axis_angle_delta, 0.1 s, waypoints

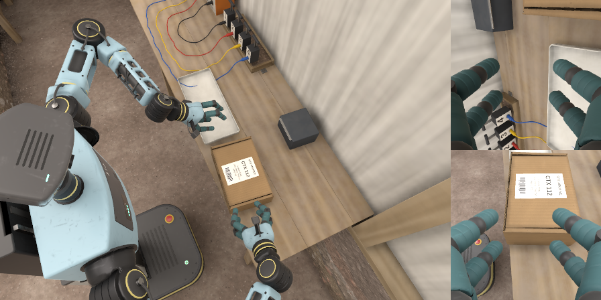R 420 -163 184, 13 82 -56, 99 -13 3, 50, tips 18 -33 131, 19 33 132, -19 33 131, -19 -33 131. L 468 177 177, 74 -11 -67, -66 10 -74, 50, tips 18 33 132, 19 -33 131, -19 -33 131, -19 33 131. Base. Camera 283 -329 1101, 16 38 -91, 90 -43 -1

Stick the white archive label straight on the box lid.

right position: -0.1 -0.8 0.2; rotation: 0.08 0.56 0.82 0.2; gripper: 5.0; thumb: 0.0 0.0 0.0; index: 0.0 0.0 0.0; middle: 0.0 0.0 0.0; ring: 0.0 -0.1 0.0
left position: 0.0 0.0 0.0; rotation: -0.96 -0.09 0.28 0.3; gripper: 4.9; thumb: 0.0 0.0 0.0; index: 0.0 0.0 0.0; middle: 0.0 0.0 0.0; ring: 0.0 0.0 0.0
base: 0.0 -0.1 0.0
